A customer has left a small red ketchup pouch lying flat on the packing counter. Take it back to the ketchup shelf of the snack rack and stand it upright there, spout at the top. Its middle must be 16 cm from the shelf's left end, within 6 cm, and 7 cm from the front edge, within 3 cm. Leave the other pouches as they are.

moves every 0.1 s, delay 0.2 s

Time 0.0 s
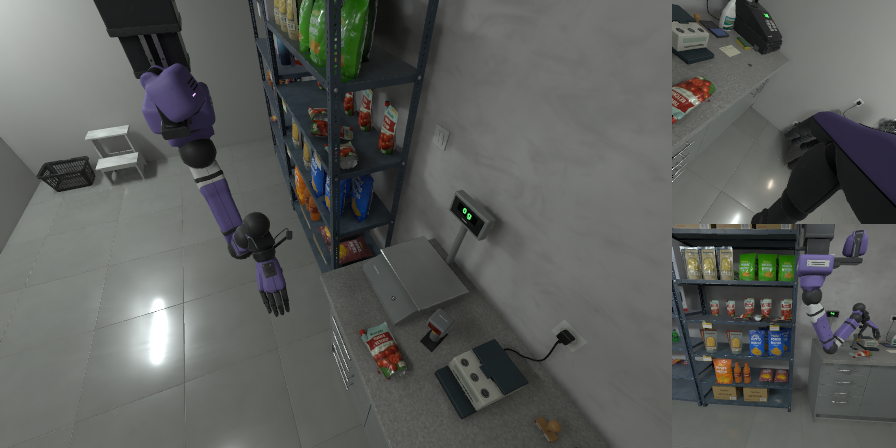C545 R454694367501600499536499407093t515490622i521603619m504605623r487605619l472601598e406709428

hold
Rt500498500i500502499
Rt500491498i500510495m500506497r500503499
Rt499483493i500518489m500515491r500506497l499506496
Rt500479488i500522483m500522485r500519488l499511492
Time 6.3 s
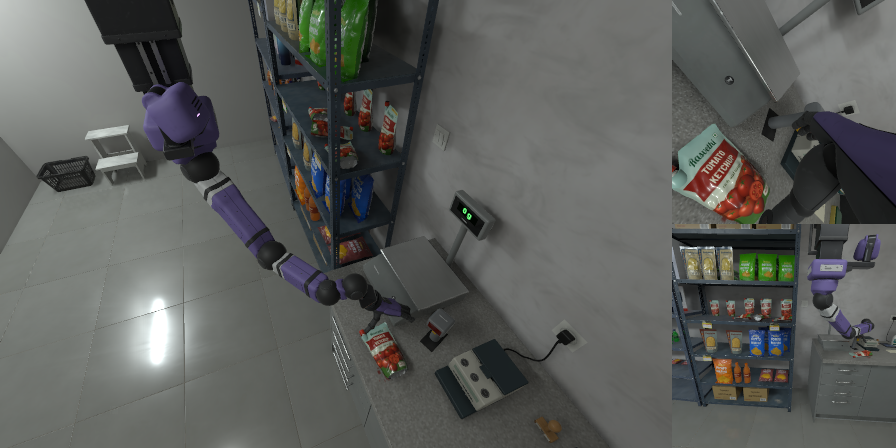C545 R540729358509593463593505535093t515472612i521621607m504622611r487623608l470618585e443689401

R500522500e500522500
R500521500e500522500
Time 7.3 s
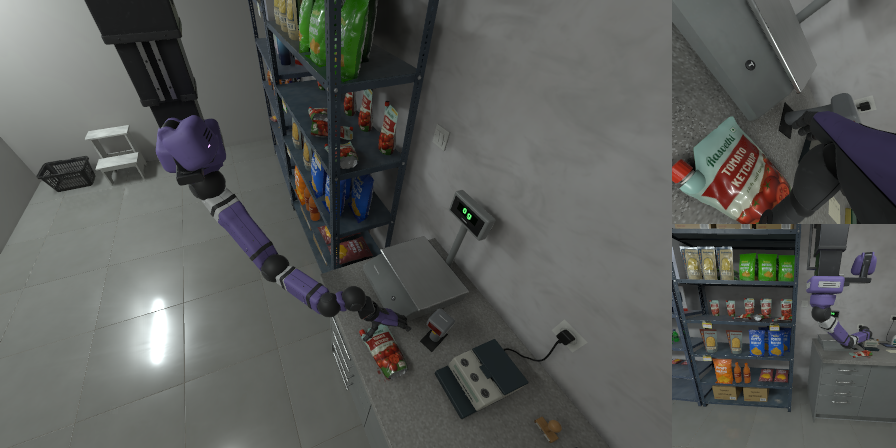C545 R540745358509593463593505535093t515472612i521621607m504622611r487623608l470618585e443707401

R500504498
R500508496
R501516494
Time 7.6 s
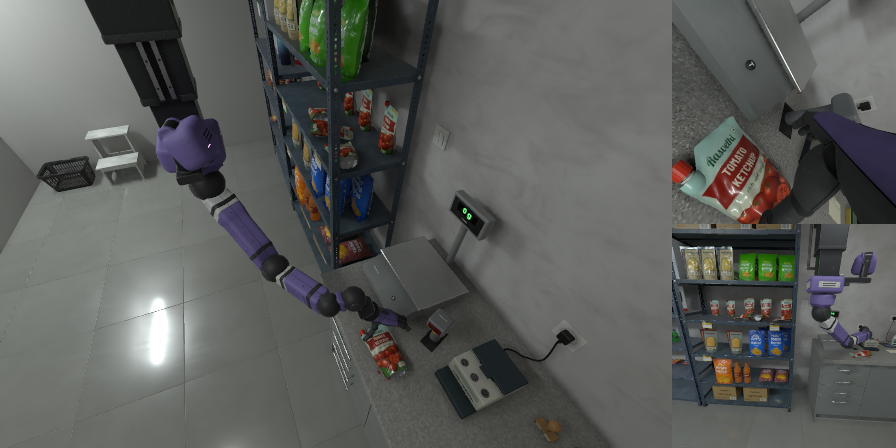C545 R540745358509593463593505535093t515472612i521621607m504622611r487623608l470618585e443707401

R502522491
R503528489500501500500
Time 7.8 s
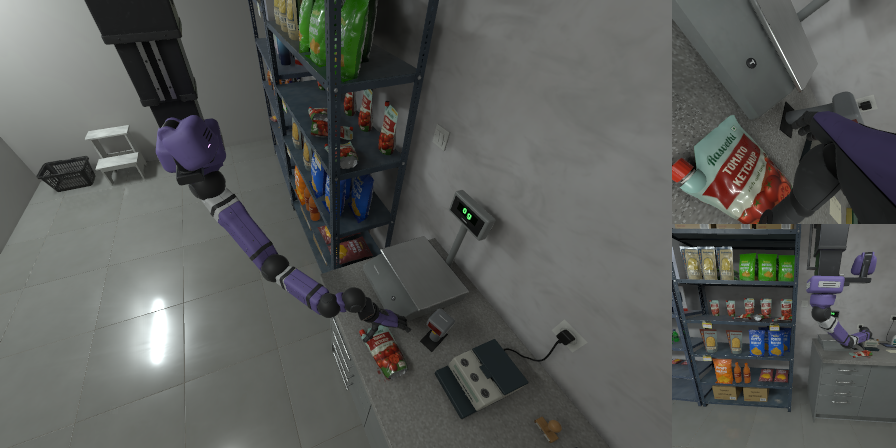C545 R540746357508593463593505535093t515472612i521621607m504622611r487623608l470618585e443707400

R502529487
R502528488
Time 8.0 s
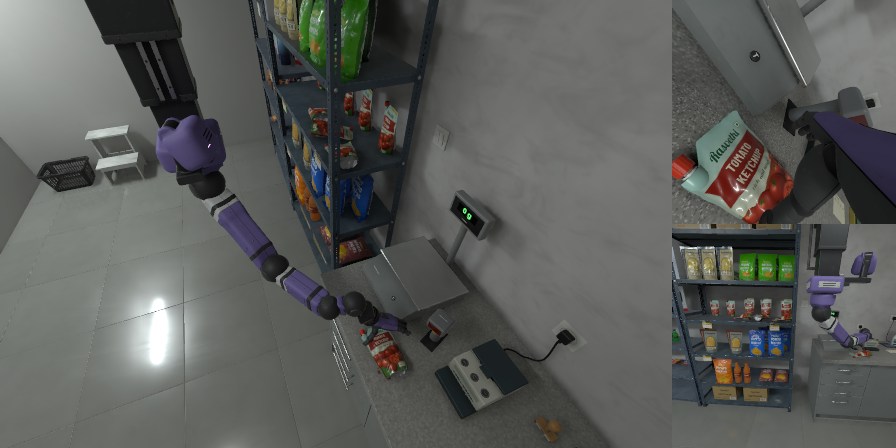C545 R540751355508593464593506535093t515472612i521621607m504622611r487623608l470618585e443707400

R501524490
R501519492
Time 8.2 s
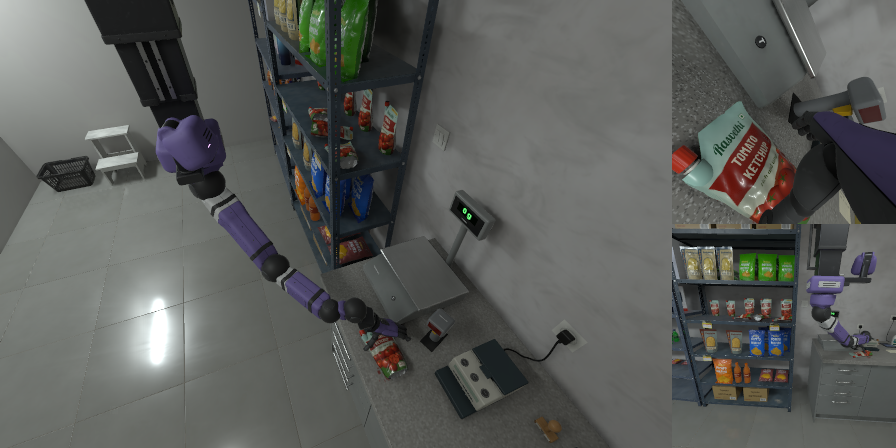C545 R541757353508593464594506535093t515472612i521621607m504622611r487623608l470618585e443706400

R501514495t500501502i500496503m500497503r500494504l501496504
R501510496t500507506i500488508m500489508r500486509l502489510
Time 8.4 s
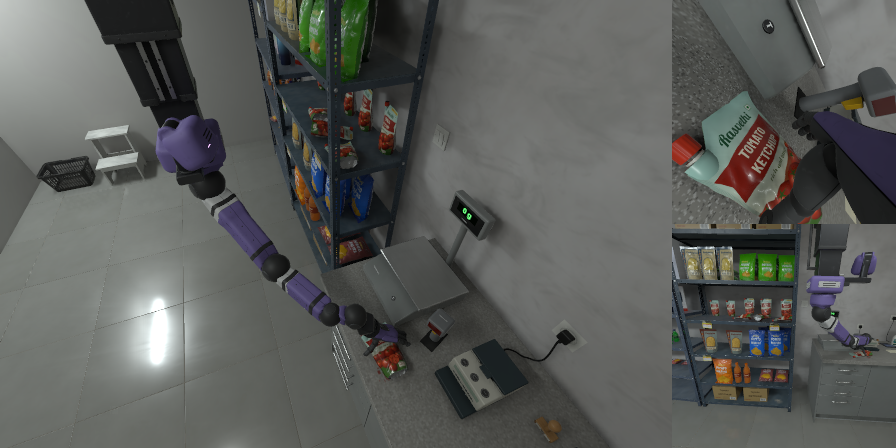C545 R541762350508593464594506534093t515472612i521621607m504622611r487623608l470618585e444704399

R501506498t500513507i500489508m500489508r500486509
R500503499i500489507m500488507r500488507l501489508
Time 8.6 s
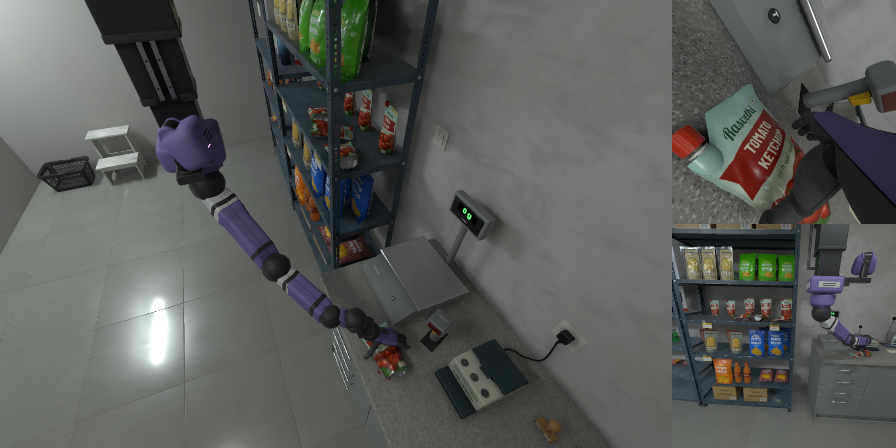C545 R541765349508593463594506534093t515472612i521620608m504622612r487622609l470617586e445703398

Ri500489506m500488505r500488503l500491506
Rt500503501i500488505m500488503r500488501l500489507
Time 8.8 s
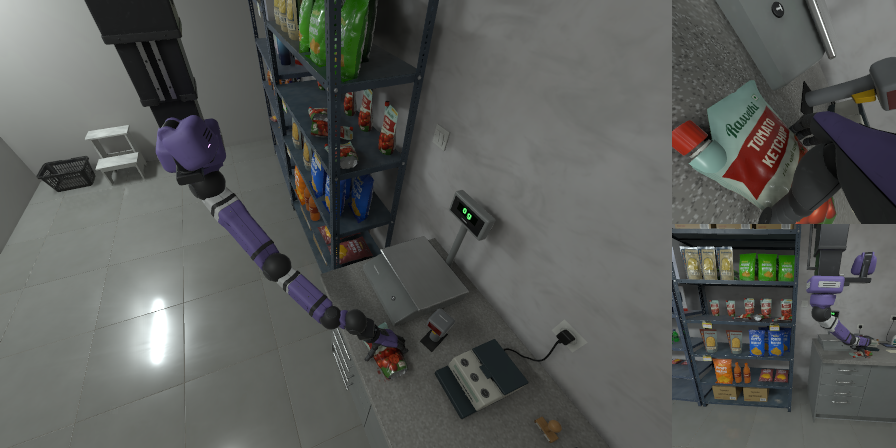C545 R541766349508593463594506534093t515478617i521611614m504614618r487611616l472609593e445702398

Rt500503501i500488504m500490501r500487500
Rt500507502i500490503m500488500r500487500l500495503
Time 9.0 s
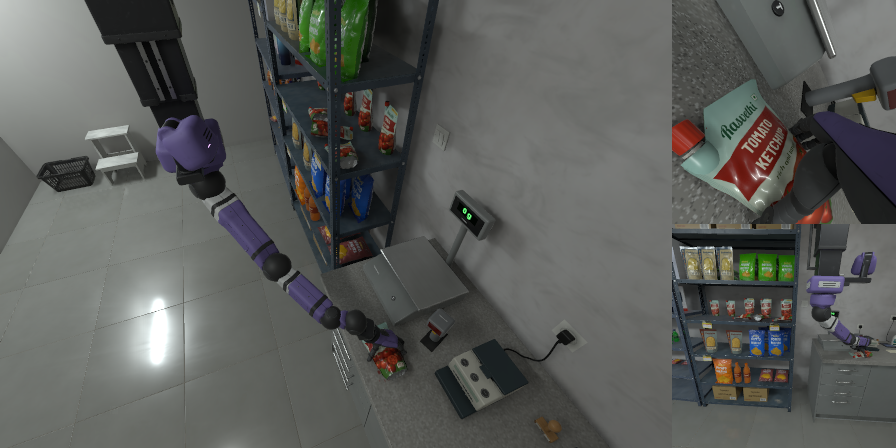C545 R542766349508593463594505535093t515485620i521607618m504607621r487605619l472603597e445702398

Rt500512502m500487500r500487500l500492503
Rt500512501i500491502m500487500r500486500l500490504
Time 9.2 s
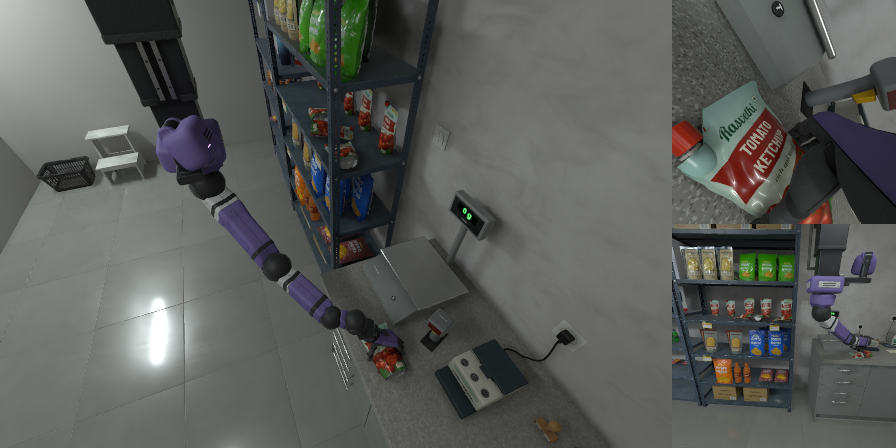C545 R542766349508593463594505535093t515486620i521600620m504599623r487597619l472596601e445702398

Rt500510500i500489502m500488500r500487500
Rt499507500i500489501m500488500r500494500l501493502
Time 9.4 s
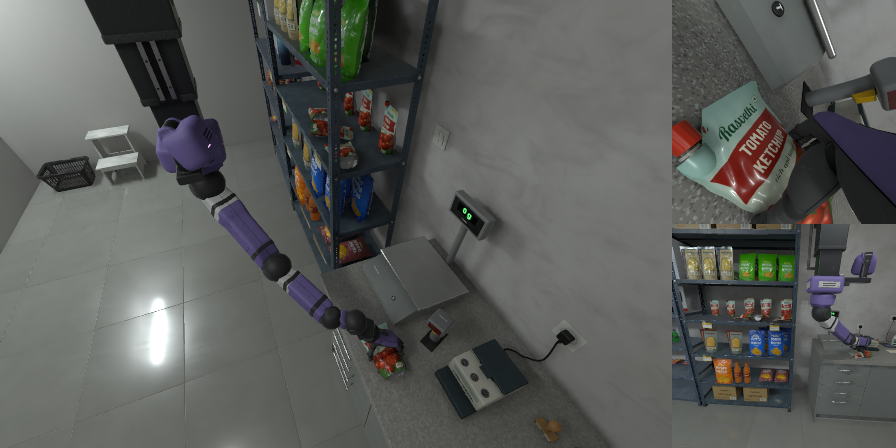C545 R542766349508593463594505535089t515491622i521597621m504592623r487590619l472593603e445702398

Rt499499500i500490501m500493500r501495500l501495501
Ri500497500m500495500r501495500
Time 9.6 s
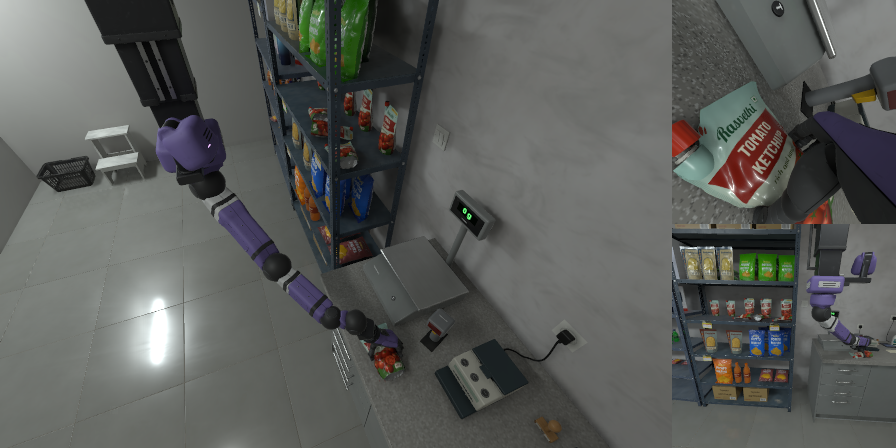C545 R542766349508593463594505535078t516497622i521593622m504586623r487584619l472586605e445702398

Rm500495500
Rt499514501i500491500m500497499r500496500l500497501
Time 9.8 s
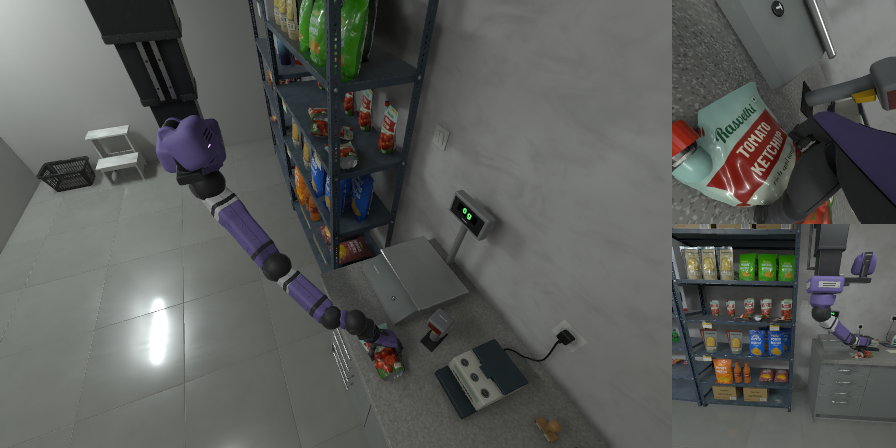C545 R542766349508593463594505535073t516497622i521588622m504581623r487582619l472583606e445702398

Rt500527501i500484501m500495499
Rt501536498i500479500m500492498
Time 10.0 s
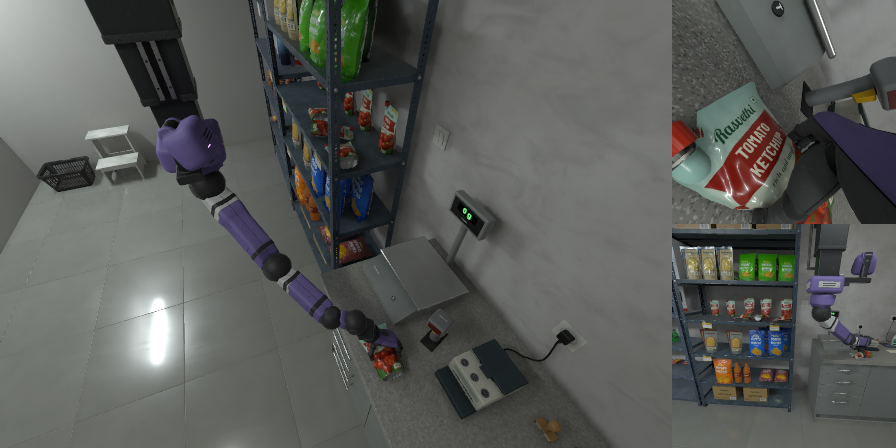C545 R542766349508593463594505534076t516494622i521589622m504580623r488580619l473582606e445702398

Rt501534495i500479498m500489498r500494500l500495501
Rt501530494i499481497m500488498r500491500l500493501
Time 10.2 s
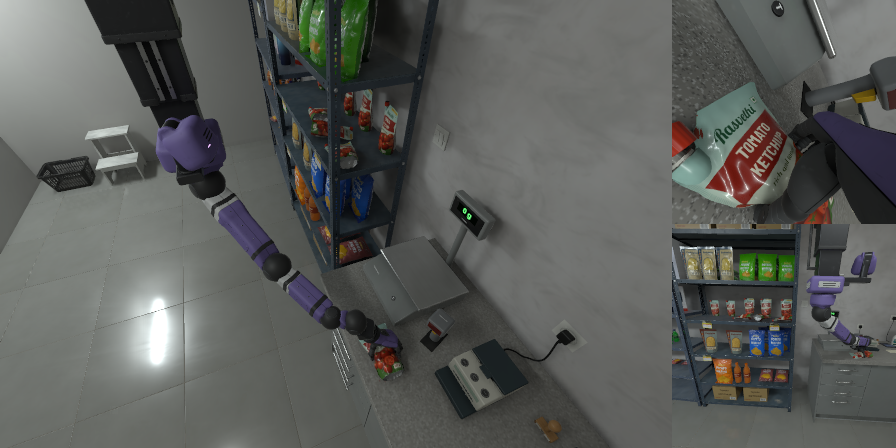C545 R542766349508593463594505534066t516501623i521584623m504579623r487580619l472580607e445702398

Rt501527493i499481497m500487498r500489500l500490501
Rt501526493i500482497m500488498r500490500l500491500
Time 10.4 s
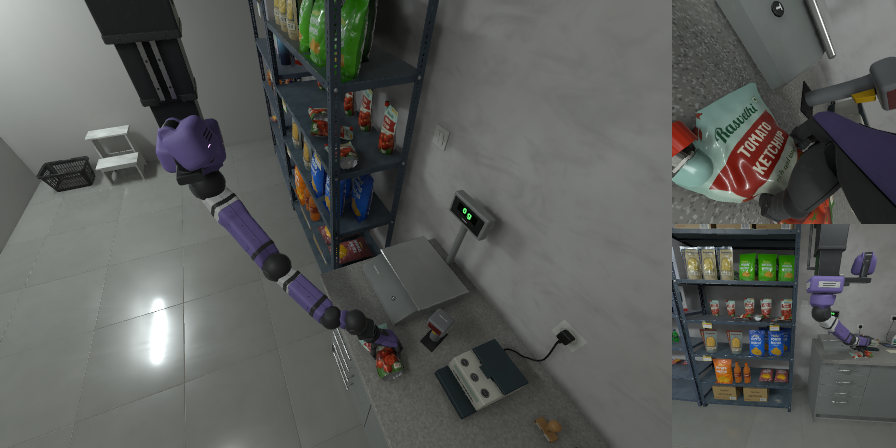C545 R542766349508593463594505535049t516512623i521577623m504576622r487579620l472579607e445702398

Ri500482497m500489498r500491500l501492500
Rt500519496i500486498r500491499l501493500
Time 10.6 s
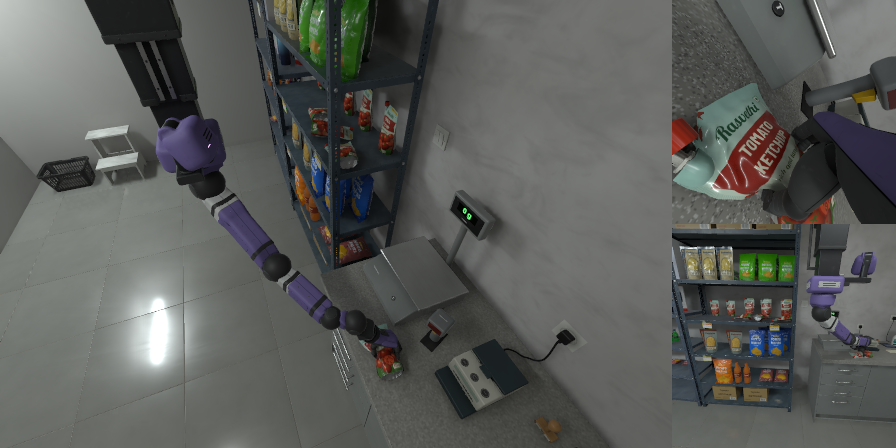C545 R541766349508593463594505535041t516517622i520573622m504571622r487574620l472575608e445702398

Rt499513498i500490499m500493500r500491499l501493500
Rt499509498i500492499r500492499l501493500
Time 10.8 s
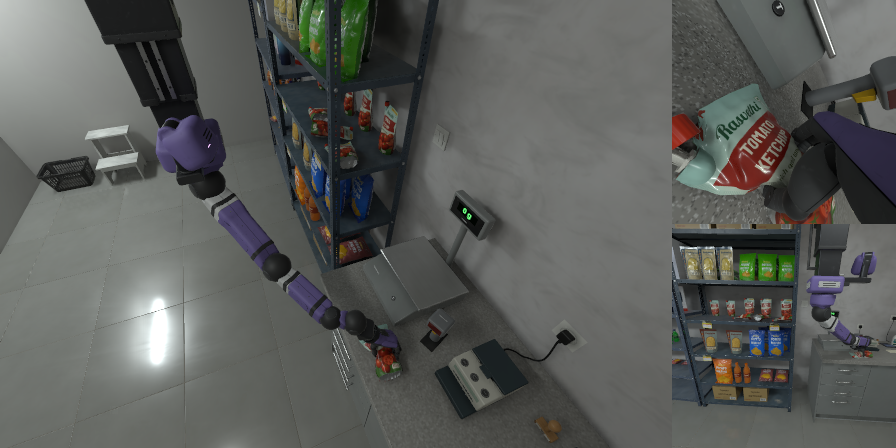C545 R541766349508593463594505535034t517519621i521569622m504567622r487570620l472570608e445702398

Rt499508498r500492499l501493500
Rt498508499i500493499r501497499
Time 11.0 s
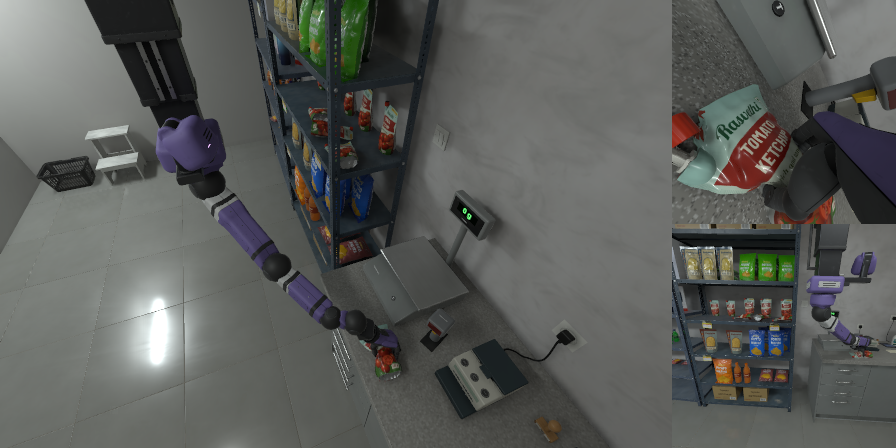C545 R542766349508593463594505535034t517518622i521568623m504566622r487566620l472567608e445702398

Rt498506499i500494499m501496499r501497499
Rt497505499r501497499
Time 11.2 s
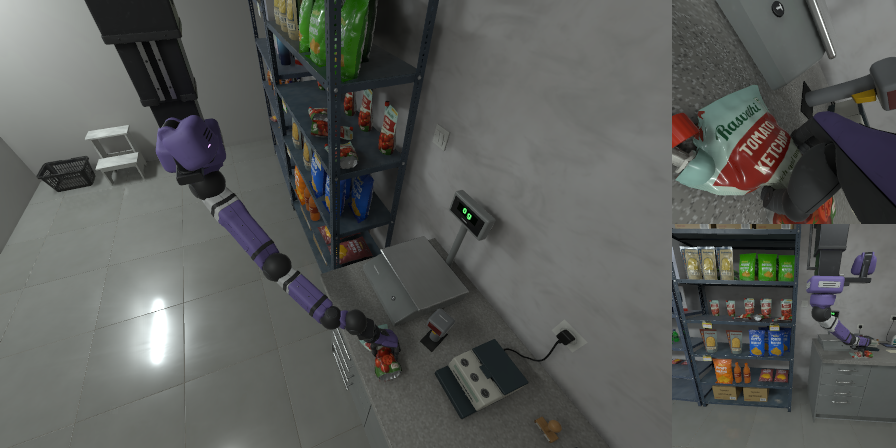C545 R542766349508593463594505535036t518516622i521568623m503565623r487564620l472564608e445702398

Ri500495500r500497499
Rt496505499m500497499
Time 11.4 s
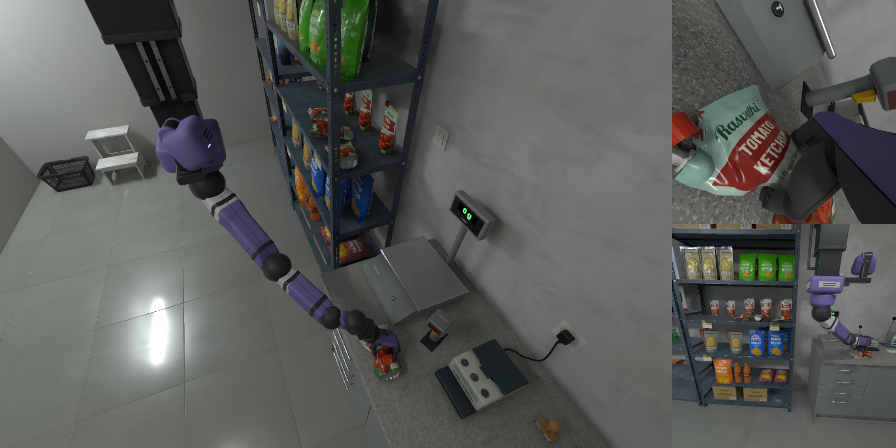C545 R542766349508593463594505535037t518514622i521568623m504565623r487565620l472563608e445702398

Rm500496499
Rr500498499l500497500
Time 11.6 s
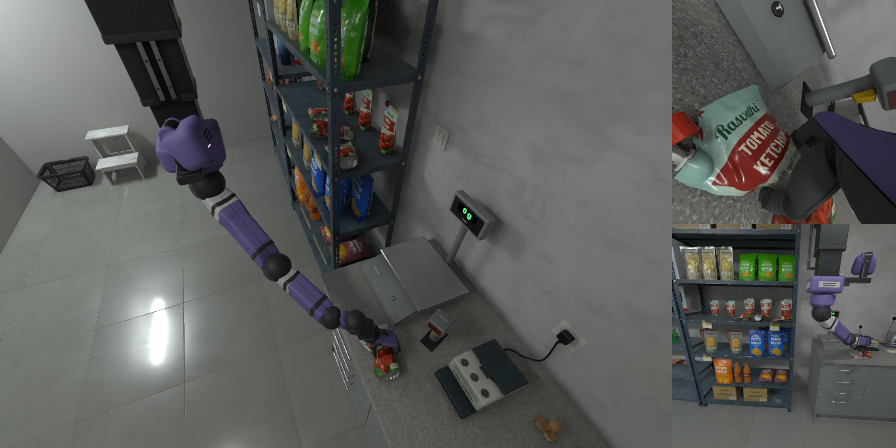C545 R542766349508593463594505535039t519514623i521569623m504565624r487565620l472562608e445702398

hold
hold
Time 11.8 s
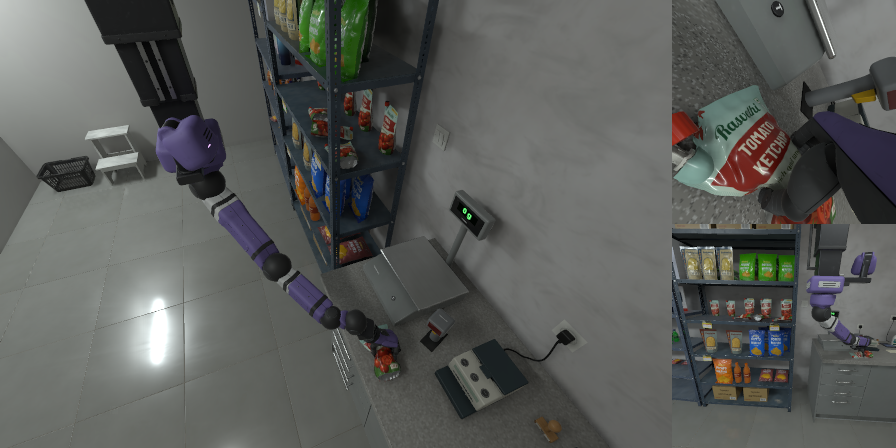C545 R542766349508593463594505535040t519513623i520569624m504565624r487565620l472562608e445702398

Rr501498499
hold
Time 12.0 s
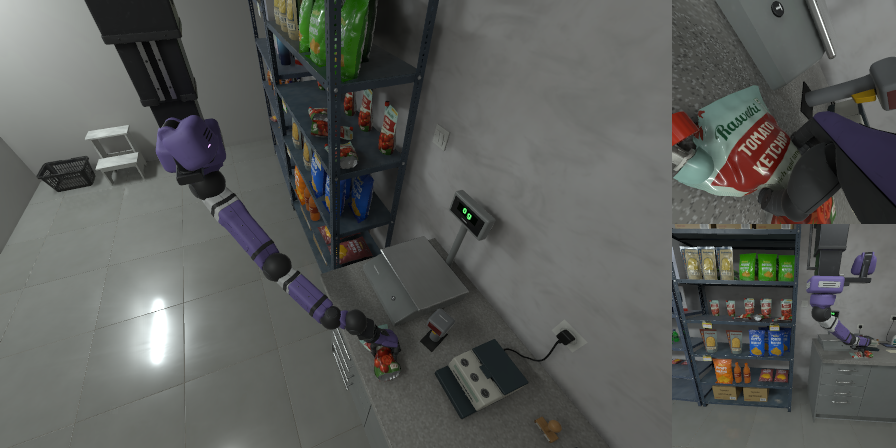C545 R542766349508593463594505535040t519513623i520569624m504565624r487566620l471562608e445702398

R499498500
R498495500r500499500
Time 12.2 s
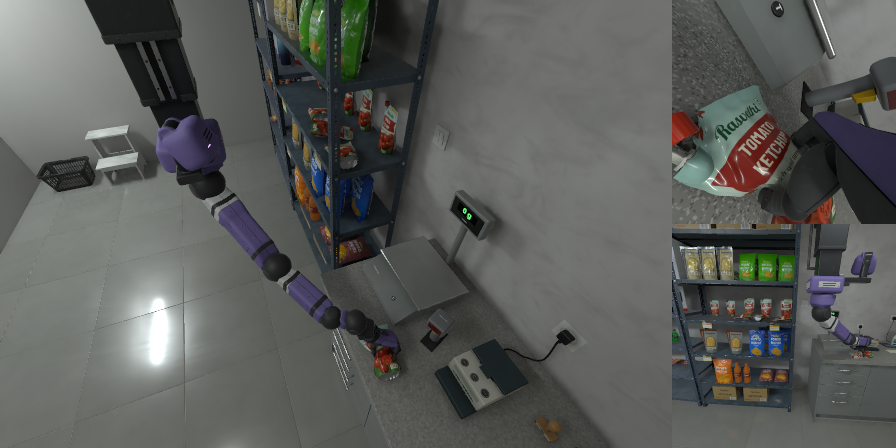C545 R542766349508593463594505535040t519513623i520569624m504565624r487566620l471562608e445702398

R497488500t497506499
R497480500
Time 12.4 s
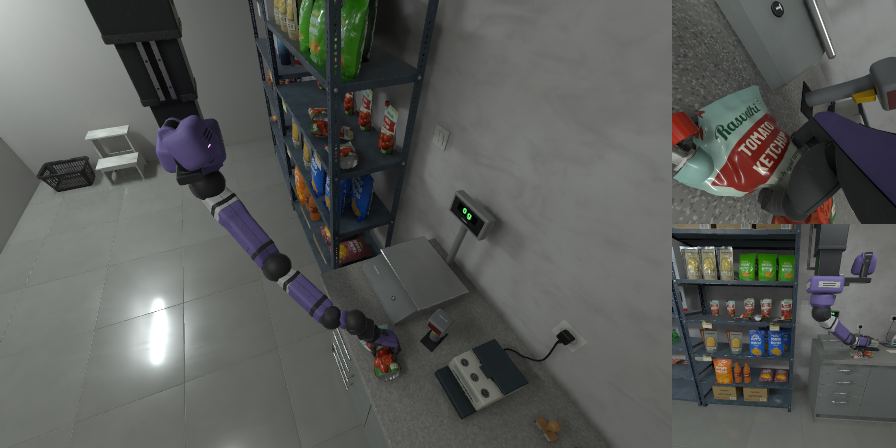C545 R542766349508593464594505535040t519512623i520569624m504565624r487566620l472562608e445702398

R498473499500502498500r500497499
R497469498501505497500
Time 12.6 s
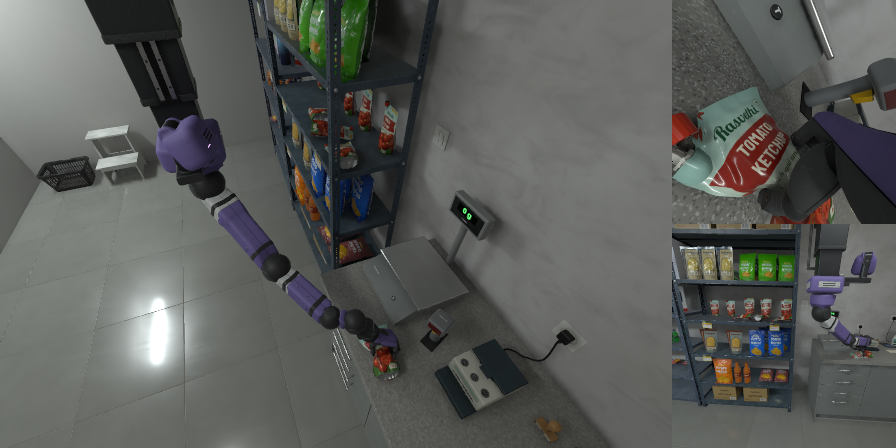C545 R541765349508593464594506534040t519512623i520569624m504565624r487567620l472562608e444703398

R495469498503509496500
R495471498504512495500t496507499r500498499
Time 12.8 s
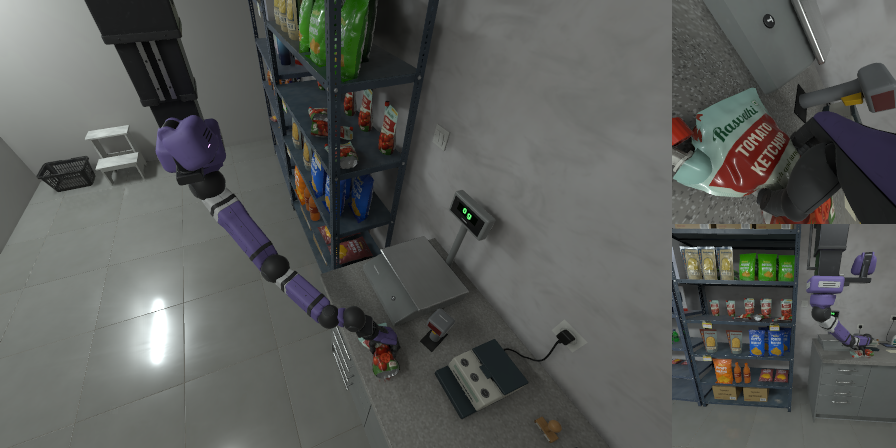C545 R540760349508593463594505534041t519511623i520569624m504565624r487567620l472561608e443705398

R495474498505515493500
R494475499506516492500
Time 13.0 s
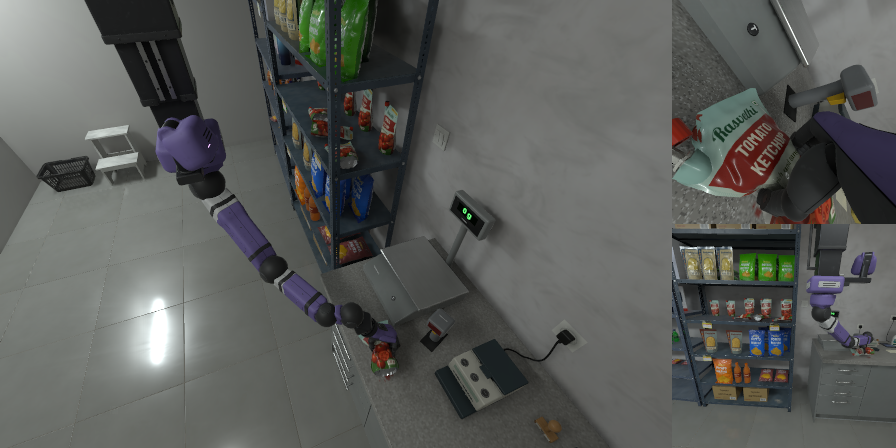C545 R539754349509593465596501528041t519511623i520569623m504565624r487567620l472561608e441707399

R493474500506516491500r500499500
R492473501506516490500
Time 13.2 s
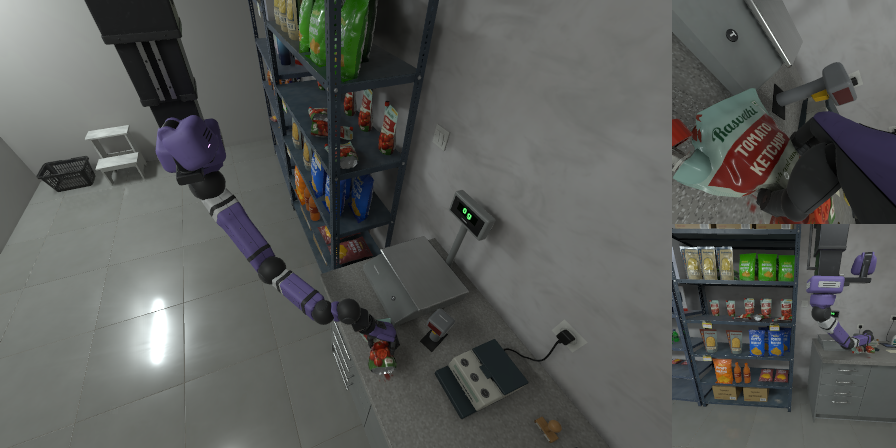C545 R538749348510594467598496519041t519511623i520569623m504565624r487567620l472561608e439709400

R491472503507515490500
R490472504508515490500
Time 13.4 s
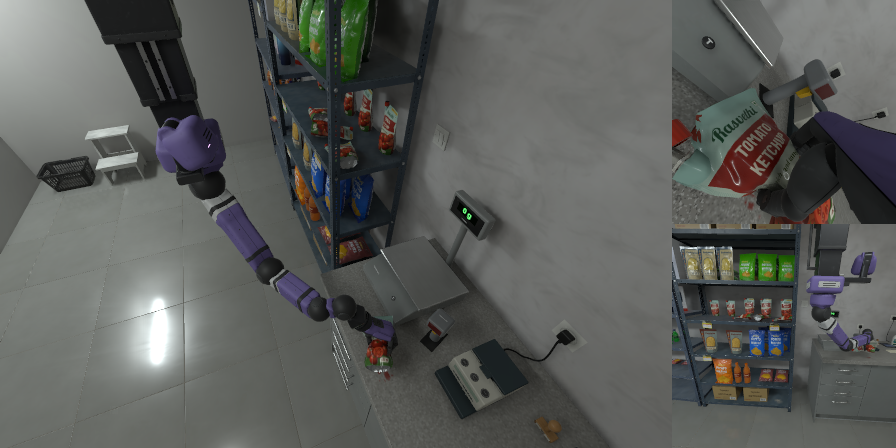C545 R536744348513595470599489507041t519511623i520568623m504565624r487567620l471561608e437713402

R490471504508514490500
R490472506508513489500
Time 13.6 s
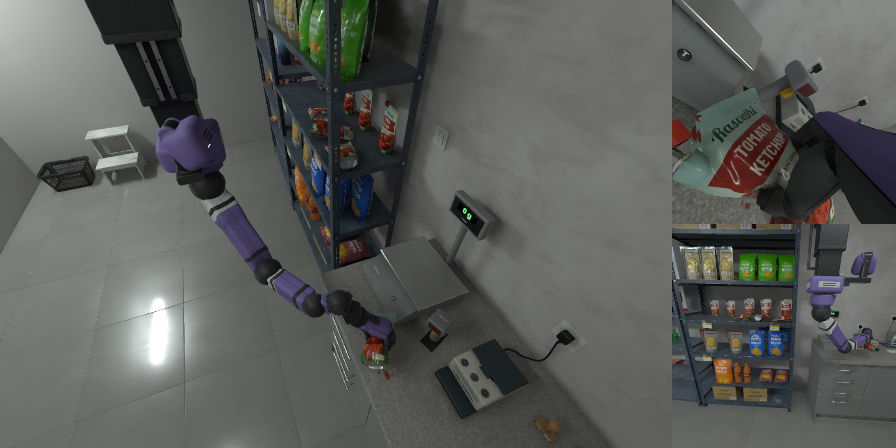C545 R535738349516595473598482496041t519511623i520568623m504565624r487568620l471561608e434716403

R490471506509513489500
R490471507509513488500
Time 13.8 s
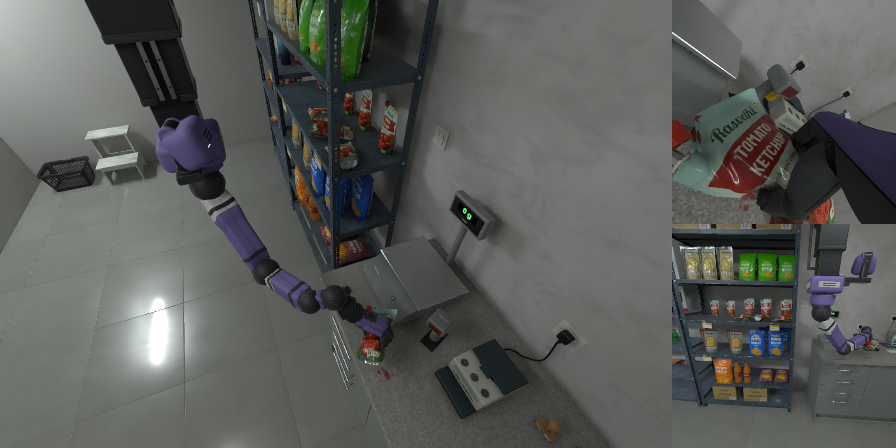C545 R533733350521595477596475485041t519511623i520568623m504565624r487568620l471561608e432718405

R489471508510512488500
R488472510510511488500
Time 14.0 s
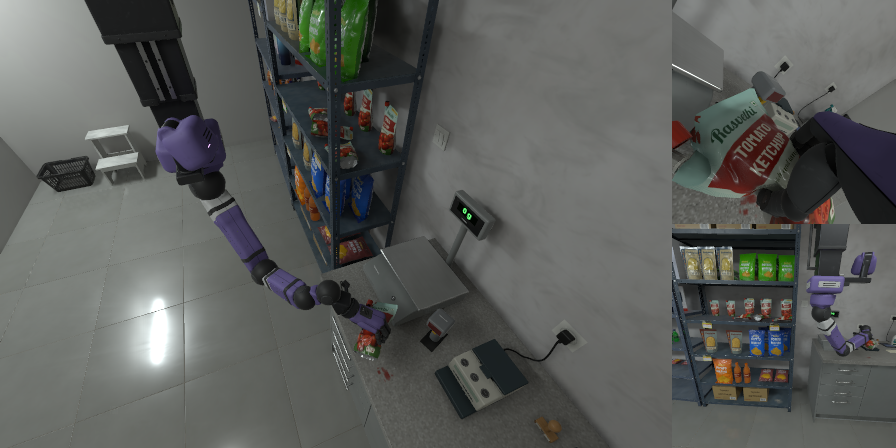C545 R531727352527594480591469475041t519511623i520568623m504565624r487568620l471561608e430720406

R488471510510511488500r501497499
R489470511510510488500
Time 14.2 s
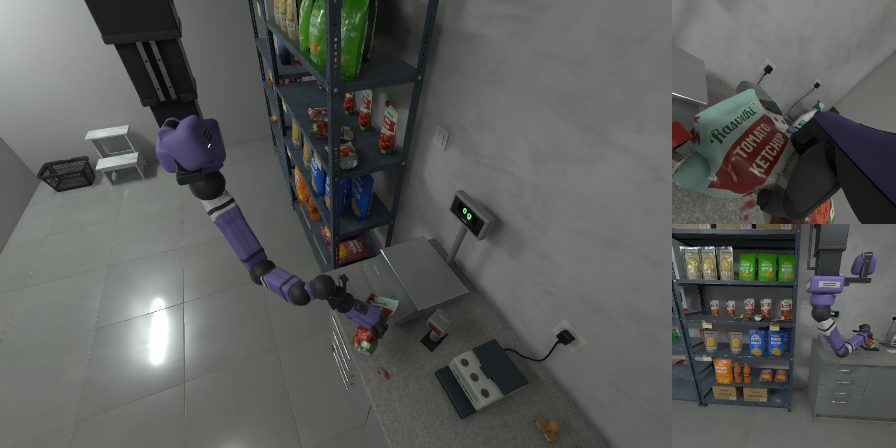C545 R529721354534593484586463465041t519511623i520568623m504565624r487568620l471561608e428722407

R490471512511510487500
R492471513511509487500r500498499
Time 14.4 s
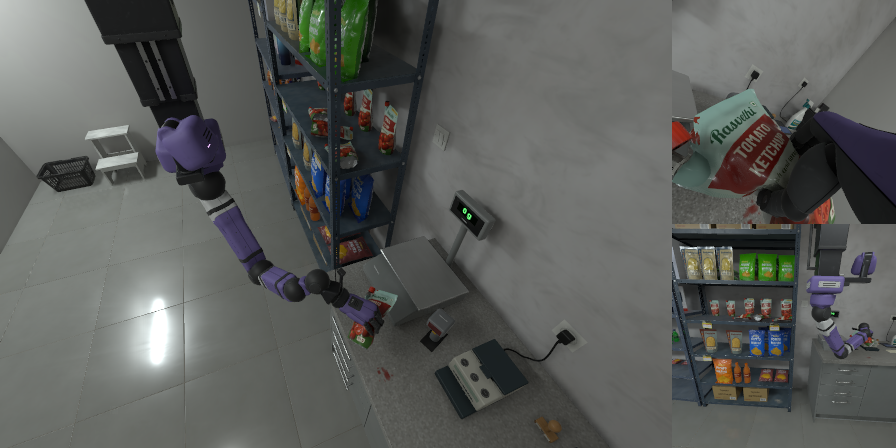C545 R526716356540591487579458455041t519511623i520568623m504565624r487568620l471561608e426724409

R493472516511509487500
R493471516512508487500r500499500
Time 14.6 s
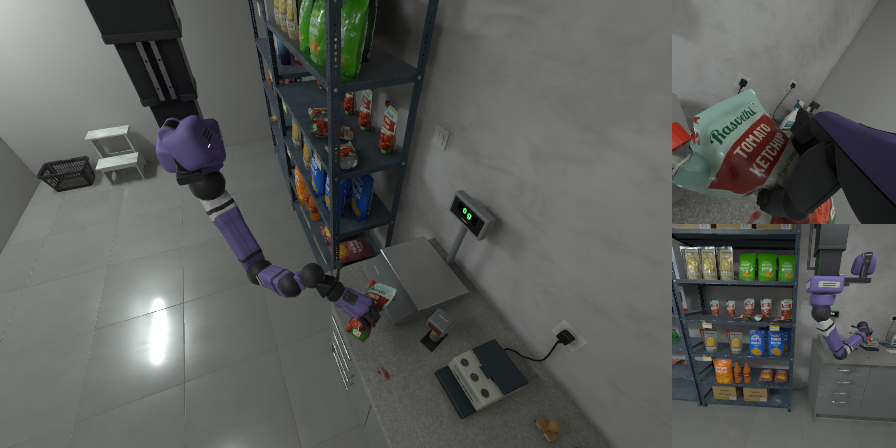C545 R524710358548587491572455447041t519511623i520568623m504565624r488567620l471561608e424725410

R493471516512507487500r500499500
R492471516512507487500
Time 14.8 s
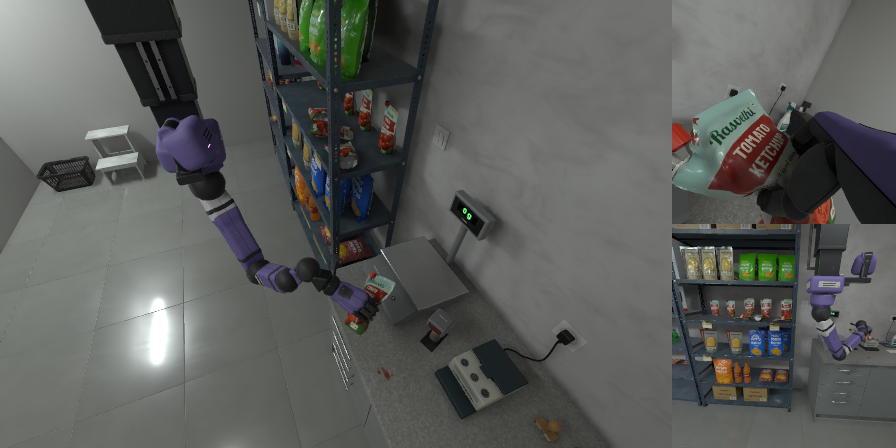C545 R523704362555583494564453439041t519511623i520568623m504565624r487568620l471561608e423727411

R493471518512507486500
R494470519512506486500
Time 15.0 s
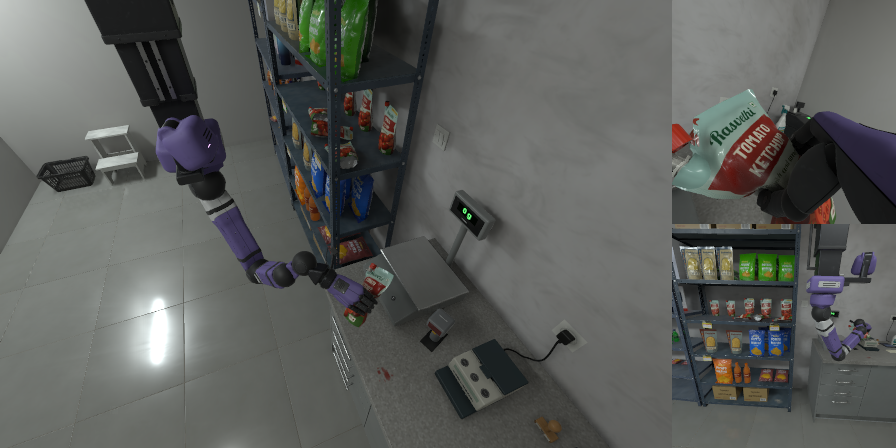C545 R522698365563578498556453432041t518511623i520568623m504565624r487568620l471561608e422727412

R497469520512505485500
R498468521511504485500
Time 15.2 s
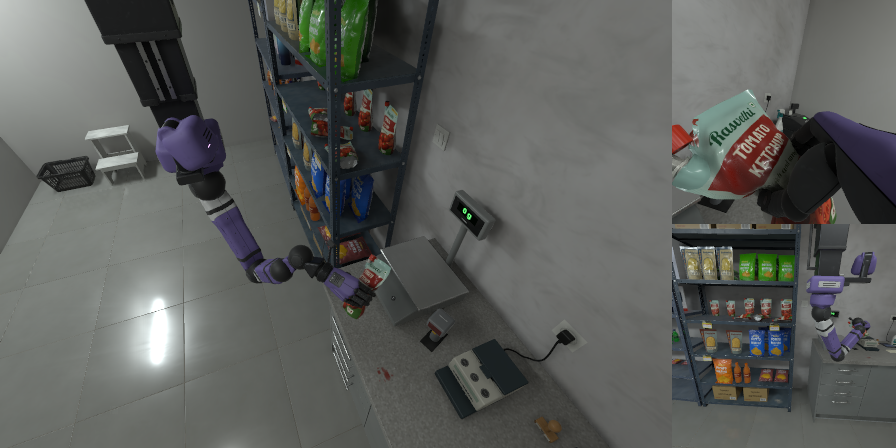C545 R520692369570571501548454426041t518511623i520568623m504565624r487568620l471561608e422728414

R499469523511504485500
R498469522512504485500
